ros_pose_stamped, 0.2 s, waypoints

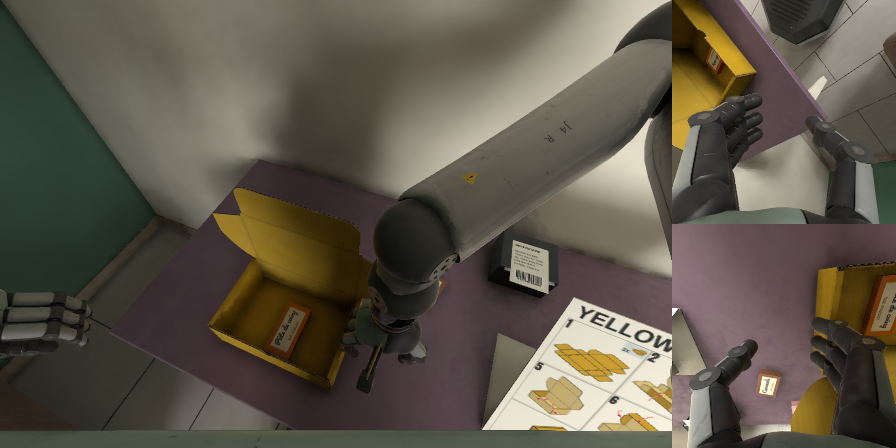R 277 -75 122, -1 -1 -100, 38 93 -2, 62, tips 0 -41 145, 23 39 147, 0 39 147, -23 39 147. L 274 416 191, 14 -40 -91, -30 85 -42, 50, tips 0 35 145, 23 -33 147, 0 -33 146, -23 -33 146. Base. Head 0 52. Camera 127 2 657, 61 0 -79, 0 -100 0
right_pose: {position: {x: 0.2774, y: -0.0745, z: 0.1216}, orientation: {x: -0.191, y: -0.981, z: 0.008, w: 0.005}}
right_gripper: {position: 0.0622}
right_thumb: {thumb_x: 0.0000, thumb_y: -0.0406, thumb_z: 0.1450}
right_index: {index_x: 0.0230, index_y: 0.0390, index_z: 0.1468}
right_middle: {middle_x: 0.0000, middle_y: 0.0393, middle_z: 0.1468}
right_ring: {ring_x: -0.0230, ring_y: 0.0390, ring_z: 0.1468}
left_pose: {position: {x: 0.2743, y: 0.4161, z: 0.1913}, orientation: {x: -0.164, y: 0.962, z: -0.214, w: 0.039}}
left_gripper: {position: 0.0499}
left_thumb: {thumb_x: 0.0000, thumb_y: 0.0349, thumb_z: 0.1451}
left_index: {index_x: 0.0230, index_y: -0.0329, index_z: 0.1467}
left_middle: {middle_x: 0.0000, middle_y: -0.0326, middle_z: 0.1464}
left_ring: {ring_x: -0.0230, ring_y: -0.0329, ring_z: 0.1464}
base: {forward: 0.0000, left: 0.0000, turn_left: 0.000}
head: {pan: 0.000, tilt: 0.909}

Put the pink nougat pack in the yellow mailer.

right_pose: {position: {x: 0.2710, y: -0.1121, z: 0.1052}, orientation: {x: -0.191, y: -0.981, z: 0.033, w: 0.019}}
right_gripper: {position: 0.0629}
right_thumb: {thumb_x: 0.0000, thumb_y: -0.0415, thumb_z: 0.1450}
right_ring: {ring_x: -0.0230, ring_y: 0.0391, ring_z: 0.1468}
left_pose: {position: {x: 0.2744, y: 0.4158, z: 0.1912}, orientation: {x: -0.164, y: 0.962, z: -0.213, w: 0.039}}
left_gripper: {position: 0.0496}
left_thumb: {thumb_x: 0.0000, thumb_y: 0.0349, thumb_z: 0.1452}
left_index: {index_x: 0.0230, index_y: -0.0329, index_z: 0.1468}
left_middle: {middle_x: 0.0000, middle_y: -0.0324, middle_z: 0.1465}
left_ring: {ring_x: -0.0230, ring_y: -0.0327, ring_z: 0.1465}
base: {forward: -0.0001, left: 0.0002, turn_left: 0.000}
